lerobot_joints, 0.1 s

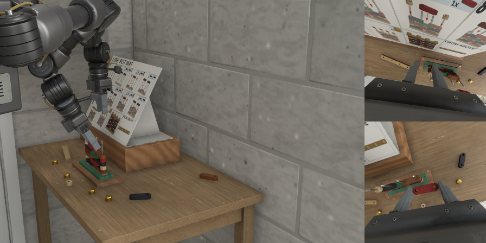R joints 102 -11 -132 127 -75 -24 76, 418 -127 143, 41 -23 -88, -48 -87 0, 64. L joints 101 -9 -124 61 -61 24 -41, 610 4 196, 4 -2 -100, -42 -91 0, 34. Torso joints 775. Camera -582 -1118 589, 81 53 -26, 54 -84 -1
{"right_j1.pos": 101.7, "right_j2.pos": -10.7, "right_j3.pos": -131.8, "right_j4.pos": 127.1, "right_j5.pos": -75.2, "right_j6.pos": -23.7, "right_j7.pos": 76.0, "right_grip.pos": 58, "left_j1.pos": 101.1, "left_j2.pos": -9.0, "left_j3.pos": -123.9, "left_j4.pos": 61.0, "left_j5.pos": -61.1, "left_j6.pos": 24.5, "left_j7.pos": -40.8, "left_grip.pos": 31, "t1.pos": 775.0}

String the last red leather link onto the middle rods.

{"right_j1.pos": 105.2, "right_j2.pos": -10.4, "right_j3.pos": -127.2, "right_j4.pos": 120.2, "right_j5.pos": -73.7, "right_j6.pos": -18.2, "right_j7.pos": 65.3, "right_grip.pos": 48, "left_j1.pos": 98.5, "left_j2.pos": -14.0, "left_j3.pos": -129.9, "left_j4.pos": 47.6, "left_j5.pos": -61.3, "left_j6.pos": 33.1, "left_j7.pos": -47.1, "left_grip.pos": 31, "t1.pos": 774.7}
